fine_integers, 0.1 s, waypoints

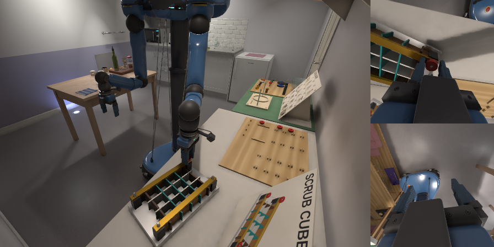R 396 -237 880, 0 0 -100, 0 -100 0, 94. L 568 391 900, 0 0 -100, -100 9 0, 36. Base. Camera 1052 610 1400, -77 -37 -53, -44 90 1
39573,-23730,88037,31410,3,57,9400,56796,39082,89982,-21193,23168,-51,3630,0,0,0

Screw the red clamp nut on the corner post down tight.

39578,-23726,88038,31410,3,60,9400,56866,39078,90019,-21208,23161,-35,16,-17,9,3
